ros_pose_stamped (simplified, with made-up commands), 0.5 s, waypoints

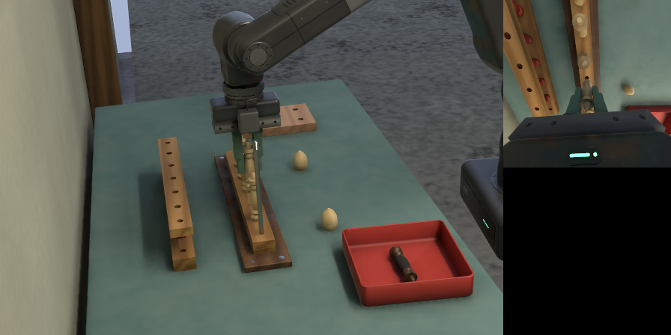R 596 68 116, 0 0 -100, -99 -10 0, 19. Base. Camera 620 1335 736, -2 -90 -44, -100 5 -6
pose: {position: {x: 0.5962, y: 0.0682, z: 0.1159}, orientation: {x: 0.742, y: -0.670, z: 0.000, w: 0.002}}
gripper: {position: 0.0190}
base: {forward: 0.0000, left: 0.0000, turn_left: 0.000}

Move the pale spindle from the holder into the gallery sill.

pose: {position: {x: 0.5965, y: 0.0667, z: 0.1065}, orientation: {x: 0.742, y: -0.670, z: 0.000, w: 0.002}}
gripper: {position: 0.0000}
base: {forward: 0.0000, left: 0.0001, turn_left: 0.000}
